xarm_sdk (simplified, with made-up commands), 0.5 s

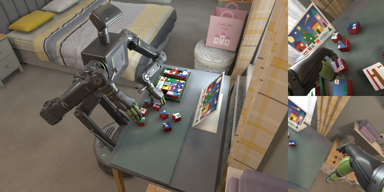R 352 -410 1176, 0 0 -100, 100 0 0, 96, tips 15 -12 123, 21 106 124, 4 106 125, -13 107 122, -28 104 102. L 342 34 812, 0 1 -100, -100 4 0, 44, tips 15 -17 124, 24 -76 126, 6 -76 126, -10 -40 66, -22 -39 59. Base. Camera 692 -1000 1909, -29 67 -68, 93 36 -4
right.set_servo_cartesian([351.5, -410.4, 1176.4, 179.8, 0.3, 90.0])
right.set_gripper_position(850)
right.move_thumb(15.0, -12.0, 123.1)
right.move_index(21.1, 105.6, 124.2)
right.move_middle(4.0, 106.3, 125.3)
right.move_ring(-12.5, 106.7, 121.6)
right.move_little(-28.1, 104.4, 102.2)
left.set_servo_cartesian([341.9, 33.9, 812.2, -180.0, 0.4, -92.4])
left.set_gripper_position(392)
left.move_thumb(14.8, -16.7, 124.5)
left.move_index(23.6, -75.8, 125.5)
left.move_middle(6.4, -76.1, 125.5)
left.move_ring(-10.0, -40.3, 66.1)
left.move_little(-21.6, -39.5, 59.4)
base.move(0.0, 0.0, 0.0)

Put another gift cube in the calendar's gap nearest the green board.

right.set_servo_cartesian([351.5, -410.5, 1176.4, 179.8, 0.3, 90.0])
right.move_thumb(14.9, -12.0, 123.1)
left.set_servo_cartesian([341.8, 34.1, 819.1, -180.0, 0.4, -92.4])
left.set_gripper_position(232)
left.move_thumb(16.3, -32.2, 121.5)
left.move_index(22.7, -68.5, 124.4)
left.move_middle(6.4, -68.8, 123.8)
left.move_ring(-10.0, -40.2, 63.1)
left.move_little(-20.6, -39.5, 57.4)
